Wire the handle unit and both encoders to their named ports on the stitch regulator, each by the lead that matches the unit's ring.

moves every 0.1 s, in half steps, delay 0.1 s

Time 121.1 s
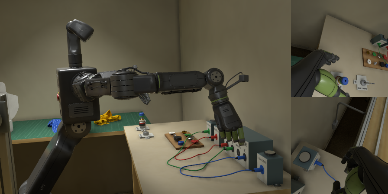C509 R577582508525588541512539409030t516516607i516578608m507543574r490541566l479539559e485530502 L493574738502551414417453471096t515512623i521394624m504394625r487393622l472396602e398542751

hold
hold
hold
hold
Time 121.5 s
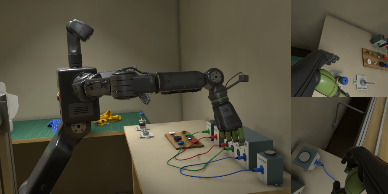C509 R577582508525588541512539409030t516516607i516578608m507543574r490541566l479539559e485530502 L493574738502551414417453471096t515512623i521394624m504394625r487393622l472396602e398542751

hold
hold
hold
hold
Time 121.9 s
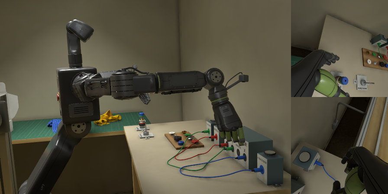C509 R577582508525588541512539409030t516516607i516578608m507543574r490541566l479539559e485530502 L493574738502551414417453471096t515512623i521394624m504394625r487393622l472396602e398542751

done
